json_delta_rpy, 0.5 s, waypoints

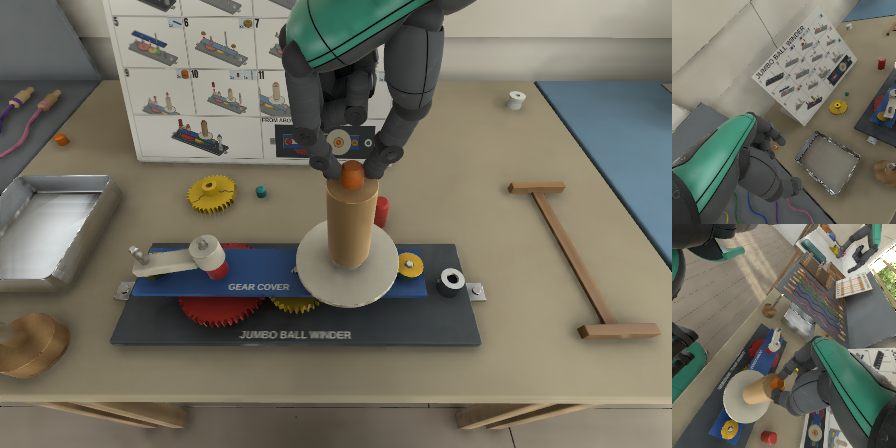R 389 -11 206, 1 -1 -100, 0 100 -1, 5, tips 15 32 125, 15 61 126, 7 44 65, -9 40 57, -21 40 52. L 426 445 303, -5 -9 -99, -90 44 0, 33, tips 15 -14 125, 15 -80 126, 6 -43 74, -10 -40 66, -21 -39 59. Base. Head 0 34. Camera 219 0 355, 61 0 -79, 0 -100 0

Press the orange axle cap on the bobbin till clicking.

{"right": {"position": {"x": 0.3, "y": 0.2, "z": 2.1}, "rotation": {"roll": 0.4, "pitch": 0.2, "yaw": -0.2}, "grip": 0.14, "thumb": {"thumb_x": -0.2, "thumb_y": -6.6, "thumb_z": 0.1}, "index": {"index_x": -1.0, "index_y": 6.5, "index_z": 0.1}, "middle": {"middle_x": 0.0, "middle_y": 0.1, "middle_z": 3.1}, "ring": {"ring_x": 0.0, "ring_y": -0.9, "ring_z": 1.9}, "little": {"little_x": -0.3, "little_y": -1.0, "little_z": 1.8}}, "left": {"position": {"x": 70.0, "y": 10.0, "z": -60.0}, "rotation": {"roll": -1.2, "pitch": 0.8, "yaw": 6.7}, "grip": 0.21, "thumb": {"thumb_x": 0.1, "thumb_y": -8.8, "thumb_z": 0.0}, "index": {"index_x": 0.0, "index_y": 9.5, "index_z": 0.0}, "middle": {"middle_x": 0.0, "middle_y": -0.2, "middle_z": -0.3}, "ring": {"ring_x": -0.1, "ring_y": 0.0, "ring_z": -0.7}, "little": {"little_x": 0.7, "little_y": -0.1, "little_z": -0.8}}, "base": {"forward": 0.0, "left": 0.1, "turn_left": -0.1}}
